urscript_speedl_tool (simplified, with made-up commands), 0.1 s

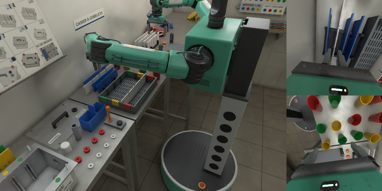R 77 510 1362, 0 100 0, -90 1 43, 110. L -325 656 1142, 0 100 -1, 90 -1 -44, 22. Base. Camera 1618, -2 61 79, 100 4 0

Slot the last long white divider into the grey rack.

right: speedl(in_tool([0.000, 0.000, 0.000, 0.00, 0.00, 0.00]), a=5)
right: rq_move(0)
left: speedl(in_tool([-0.003, 0.000, 0.039, 0.00, 0.00, 0.00]), a=5)
left: rq_move(205)
set_base([0.000, 0.000, 0.00])
